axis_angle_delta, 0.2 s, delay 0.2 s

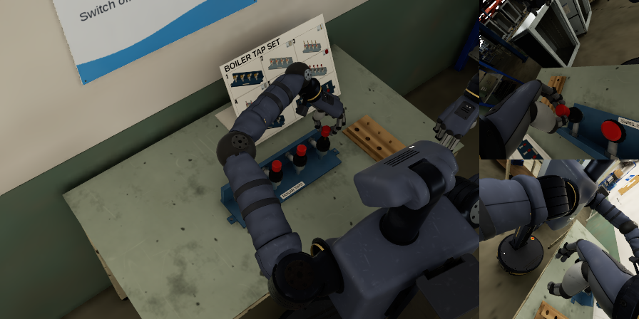R 230 -330 1092, 0 0 -100, -34 94 0, 53, tips 15 13 124, 24 81 125, 6 81 125, -10 40 66, -22 39 60. L 493 -134 973, 0 0 -100, 54 84 0, 19, tips 14 -28 124, 23 -62 126, 6 -63 125, -10 -42 56, -22 -42 51. Base. Camera -253 512 2139, 53 -25 -81, -43 -90 0

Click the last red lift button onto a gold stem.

right position: 0.0 0.0 0.0; gripper: 5.4; thumb: 0.0 0.0 0.0; index: 0.1 0.0 0.0; middle: 0.0 0.0 0.0; ring: 0.0 0.0 0.0; little: 0.0 0.0 0.0
left position: -0.1 0.0 -0.7; gripper: 0.5; thumb: 0.4 -2.8 -1.0; index: -0.2 1.6 -0.6; middle: 0.0 1.2 -0.5; ring: -0.1 0.0 0.1; little: 0.1 0.1 0.0
base: 0.0 0.0 0.0
